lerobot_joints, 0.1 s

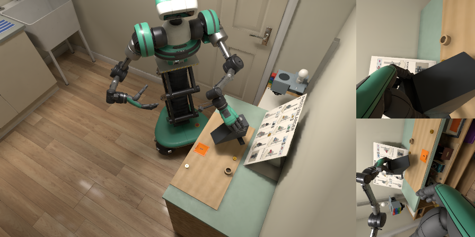R joints -10 37 30 114 115 -89 65, 347 -250 1103, -22 96 16, 71 27 -65, 96, tips 15 -12 123, 21 106 124, 4 106 125, -13 107 122, -28 104 102. L joints 67 14 -57 74 12 -95 29, 630 129 1024, 0 50 -87, -100 0 0, 74, tips 14 -5 126, 21 -95 127, 4 -92 125, -13 -92 121, -27 -95 107. Torso joints 317. Base. Camera 1231 -314 2064, -57 14 -81, 29 96 -4
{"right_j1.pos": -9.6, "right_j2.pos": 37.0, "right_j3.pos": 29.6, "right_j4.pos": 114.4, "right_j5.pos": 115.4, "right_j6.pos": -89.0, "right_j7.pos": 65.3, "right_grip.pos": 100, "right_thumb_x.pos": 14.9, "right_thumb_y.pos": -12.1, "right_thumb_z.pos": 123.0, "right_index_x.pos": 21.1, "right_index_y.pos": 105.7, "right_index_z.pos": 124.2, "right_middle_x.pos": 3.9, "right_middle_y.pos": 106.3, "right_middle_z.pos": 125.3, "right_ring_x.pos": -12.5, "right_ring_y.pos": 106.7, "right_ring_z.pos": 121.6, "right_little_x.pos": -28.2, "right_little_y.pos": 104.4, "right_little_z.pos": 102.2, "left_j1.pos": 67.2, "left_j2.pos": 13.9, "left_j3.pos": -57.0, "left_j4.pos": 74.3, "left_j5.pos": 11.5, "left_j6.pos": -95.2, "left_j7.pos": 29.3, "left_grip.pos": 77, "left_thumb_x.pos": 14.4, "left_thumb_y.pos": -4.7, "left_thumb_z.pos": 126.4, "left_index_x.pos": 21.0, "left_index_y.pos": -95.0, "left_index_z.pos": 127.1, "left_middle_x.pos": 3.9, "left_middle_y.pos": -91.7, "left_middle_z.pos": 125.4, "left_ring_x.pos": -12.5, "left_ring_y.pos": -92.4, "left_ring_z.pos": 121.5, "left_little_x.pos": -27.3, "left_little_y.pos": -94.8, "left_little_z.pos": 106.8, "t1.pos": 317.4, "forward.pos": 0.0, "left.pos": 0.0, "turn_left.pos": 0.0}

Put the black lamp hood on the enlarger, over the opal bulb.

{"right_j1.pos": -9.7, "right_j2.pos": 36.9, "right_j3.pos": 29.6, "right_j4.pos": 114.5, "right_j5.pos": 115.4, "right_j6.pos": -89.0, "right_j7.pos": 65.3, "right_grip.pos": 100, "right_thumb_x.pos": 14.9, "right_thumb_y.pos": -12.0, "right_thumb_z.pos": 123.1, "right_index_x.pos": 21.1, "right_index_y.pos": 105.6, "right_index_z.pos": 124.3, "right_middle_x.pos": 3.9, "right_middle_y.pos": 106.3, "right_middle_z.pos": 125.3, "right_ring_x.pos": -12.6, "right_ring_y.pos": 106.7, "right_ring_z.pos": 121.6, "right_little_x.pos": -28.2, "right_little_y.pos": 104.3, "right_little_z.pos": 102.2, "left_j1.pos": 67.2, "left_j2.pos": 14.5, "left_j3.pos": -56.7, "left_j4.pos": 75.4, "left_j5.pos": 11.8, "left_j6.pos": -95.6, "left_j7.pos": 29.0, "left_grip.pos": 61, "left_thumb_x.pos": 15.0, "left_thumb_y.pos": -36.8, "left_thumb_z.pos": 124.5, "left_index_x.pos": 20.2, "left_index_y.pos": -78.5, "left_index_z.pos": 128.2, "left_middle_x.pos": 3.9, "left_middle_y.pos": -80.9, "left_middle_z.pos": 124.2, "left_ring_x.pos": -12.6, "left_ring_y.pos": -88.8, "left_ring_z.pos": 121.7, "left_little_x.pos": -27.2, "left_little_y.pos": -94.9, "left_little_z.pos": 106.7, "t1.pos": 317.5, "forward.pos": 0.0, "left.pos": -0.1, "turn_left.pos": 0.0}
